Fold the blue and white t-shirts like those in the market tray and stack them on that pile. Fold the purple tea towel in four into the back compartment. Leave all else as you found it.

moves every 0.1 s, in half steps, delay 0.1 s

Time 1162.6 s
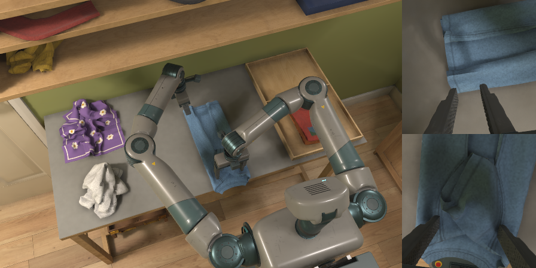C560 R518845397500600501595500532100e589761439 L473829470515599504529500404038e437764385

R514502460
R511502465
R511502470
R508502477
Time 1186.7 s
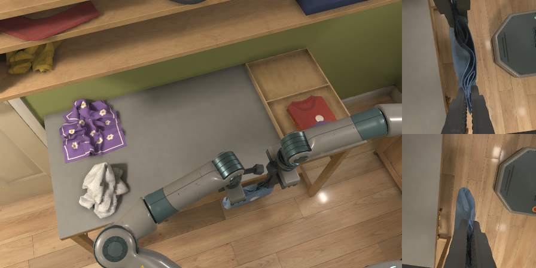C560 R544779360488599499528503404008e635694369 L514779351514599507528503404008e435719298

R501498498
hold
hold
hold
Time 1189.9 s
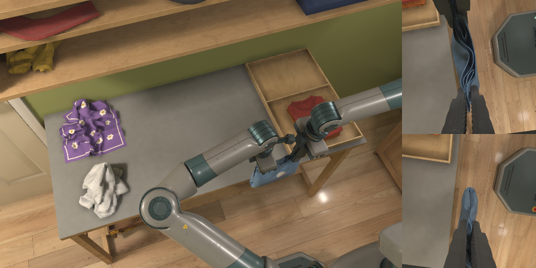C560 R574779388488599499528503404008e668695400 L545779379514599507528503404008e469719329

B533434500
B533435500
B532437500
B531439500
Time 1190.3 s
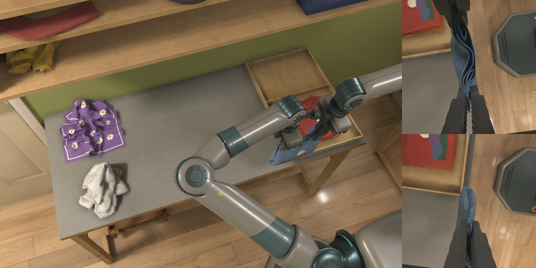C560 R596779409488599499528502404008e690695421 L567779400514599507528503404008e491719350

B529443500
B527448500
B523453500
B520460500
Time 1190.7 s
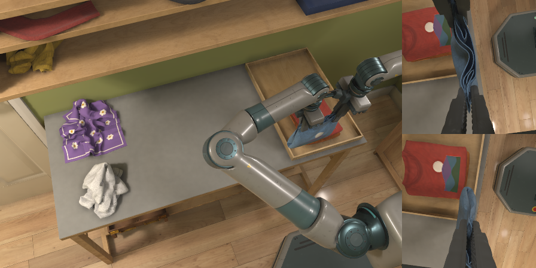C560 R615779427487599499528502404008e708694438 L586779418513599507529503404008e509719367

B516468500
B512476500
B508484500
hold
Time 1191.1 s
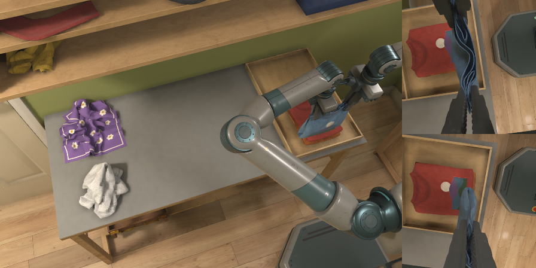C560 R626779436487599499528502404008e717694446 L596779427513599507529503404008e518719375

hold
hold
hold
hold
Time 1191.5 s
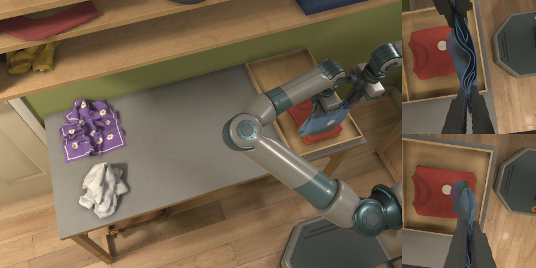C560 R626779436488599499528503404008e717694446 L596779427514599507528503404008e518719375

hold
hold
hold
hold
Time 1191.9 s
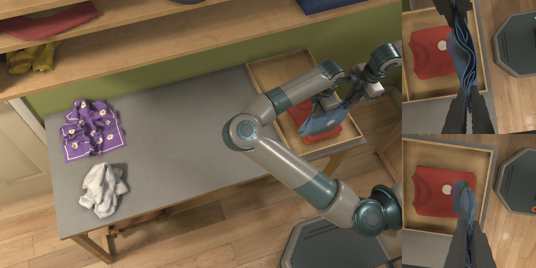C560 R626779437488599499528502404008e717695446 L596779428514599507528503404008e518719375

hold
hold
hold
R516502499 L515500501
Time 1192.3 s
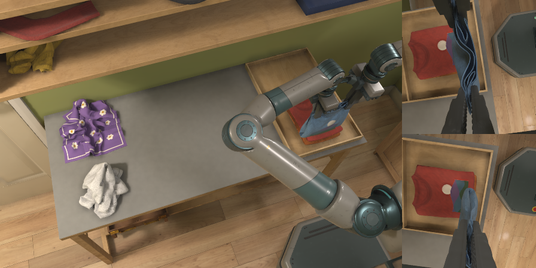C560 R626779437488599499528503404008e717695446 L596779428514599507528503404008e518719375

R529506501498500499500 L529504501498500499500
R548514503 L547514504
R558522505496500500500 L558524505496500498500
R554532505496500500500 L552534504496500498500
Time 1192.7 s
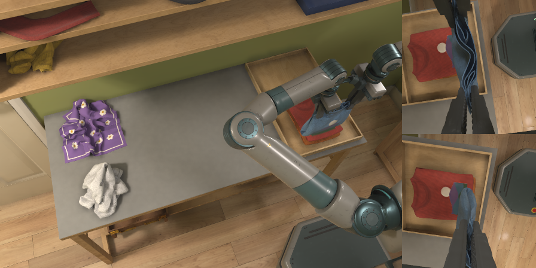C560 R630780437488599498528502404008e722696447 L601780428514599506529502404008e521719380

R538540504496500500500 L537542503495500497500
R521550502495500497500 L519550503
R505558503493500496500e492534520 L507558504495500497500e502532519
R497556514489500494500 L497556514491500495500
